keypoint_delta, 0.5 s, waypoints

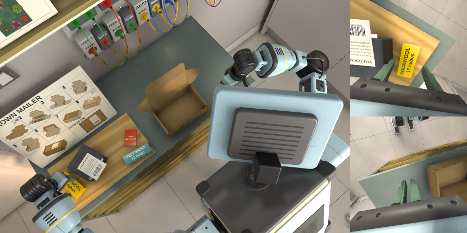R 186 1050 443, -15 98 -11, -80 -18 -57, 10. L -497 1080 34, 4 100 5, -62 6 -78, 72. Base. Camera 1165, -4 95 29, 100 4 0

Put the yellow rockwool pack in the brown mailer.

R500500500 L503559497503502507504498506 B500500500
